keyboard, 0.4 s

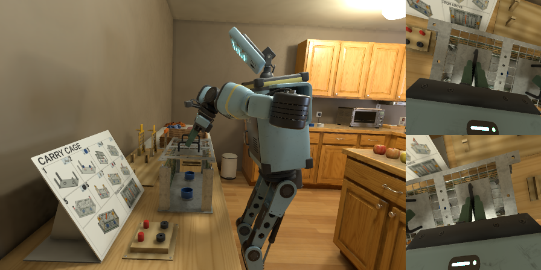R -49 188 1020, -47 88 -1, -1 1 100, 7. L -49 187 850, -49 87 -1, -1 1 100, 7. Base. Camera 1270, 1 17 98, 100 -5 0

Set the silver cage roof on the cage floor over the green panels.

R> d1 f3 w1 x7 L> f3 w1 j1 x7
